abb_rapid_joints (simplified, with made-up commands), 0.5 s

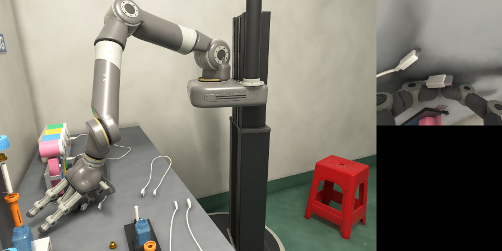R joints -26 65 29 96 105 -54 -103, 546 380 7, 43 -12 -89, 57 81 16, 3, tips 0 -14 157, 30 125 157, 0 13 160, -30 125 157. Torso joints 830. Base. Camera 234 1105 462, -6 -96 -28, -100 7 -4
MoveAbsJ [-25.9,65.2,29.2,95.7,104.9,-54.3,-103.0], v10, fine, tool0;
g_MoveTo 3.3;
Set_thumb [0.0,-13.8,157.0];
Set_index [30.3,124.8,156.9];
Set_middle [0.0,12.7,160.1];
Set_ring [-30.3,124.6,157.0];
Set_torso [830.2];
Set_base [0.0,0.0,0.0];

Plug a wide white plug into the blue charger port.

MoveAbsJ [-25.7,63.7,29.7,96.7,106.0,-54.7,-103.3], v30, fine, tool0;
g_MoveTo 5.1;
Set_thumb [0.0,-15.4,158.3];
Set_index [30.3,124.8,156.1];
Set_middle [0.0,13.2,160.5];
Set_ring [-30.3,124.3,156.4];
Set_base [-0.2,0.0,0.0];
